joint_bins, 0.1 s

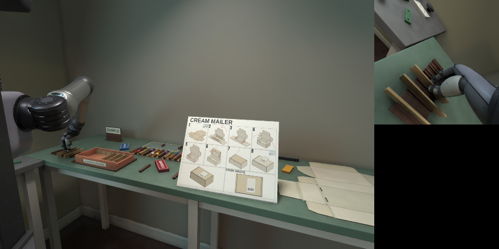R joints 113 5 25 80 23 -16 -80, 558 31 26, 0 0 -100, 50 86 0, 0, tips 12 34 105, 20 46 105, 6 45 106, -9 34 52. Torso joints 794. Base. Camera -627 -513 411, 97 -14 -20, -14 -99 1

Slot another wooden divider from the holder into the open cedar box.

130 128 128 129 128 127 129 0 128 128 128 128 128 128 128 128 128 128 128 127 128 128 128 128
